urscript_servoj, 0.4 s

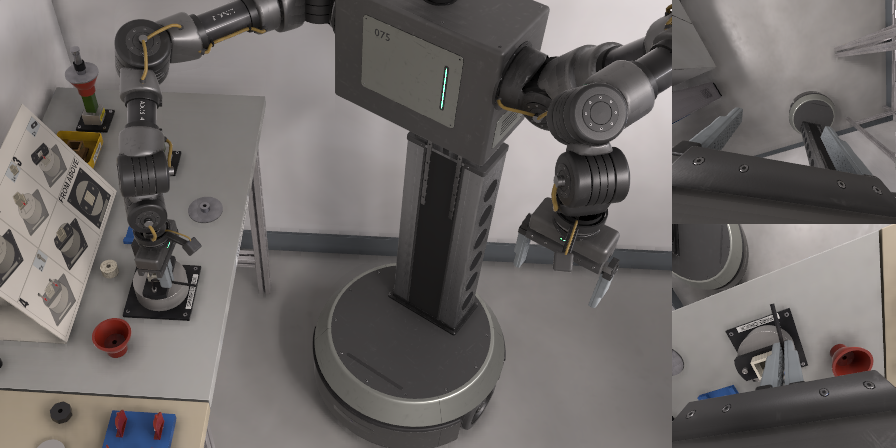R joints 92 25 -117 77 -62 9 27, 599 -242 104, 1 6 -100, 89 46 3, 4. L joints -12 142 17 110 -66 45 134, 415 445 464, 0 0 -100, 0 -100 0, 110. Torso joints 816. Camera 1184 621 1413, -52 -39 -76, -60 80 0
servoj([1.6095, 0.4328, -2.0357, 1.3443, -1.0881, 0.1574, 0.4628]) # right
rq_move(246) # right
servoj([-0.2109, 2.4736, 0.2925, 1.9177, -1.1514, 0.7941, 2.3363]) # left
rq_move(0) # left
set_torso([0.816])

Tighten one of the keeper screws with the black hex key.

servoj([1.5843, 0.4289, -1.9856, 1.3117, -1.1186, 0.1319, 0.6596]) # right
rq_move(255) # right
servoj([-0.2093, 2.4730, 0.2920, 1.9187, -1.1519, 0.7940, 2.3361]) # left
